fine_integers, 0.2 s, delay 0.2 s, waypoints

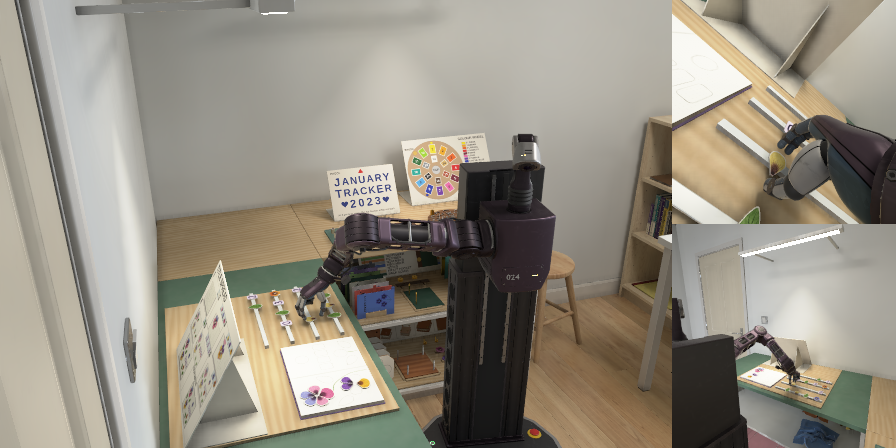R -25 -590 841, 6 -1 -100, 17 -98 2, 41, tips 12 13 105, 20 66 105, 5 66 106, -8 34 55, -18 33 50. Base. Camera 1602 -649 1819, -92 8 -39, 10 99 -3
-2486,-58994,84053,31134,2700,923,4051,1244,1281,10457,1989,6560,10542,518,6624,10569,-787,3354,5510,-1798,3279,4968,0,0,0

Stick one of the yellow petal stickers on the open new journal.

-2544,-59591,82853,31139,2692,929,3992,1237,1238,10456,1985,6481,10544,549,6473,10506,-789,3346,5508,-1773,3281,4887,-37,48,-1
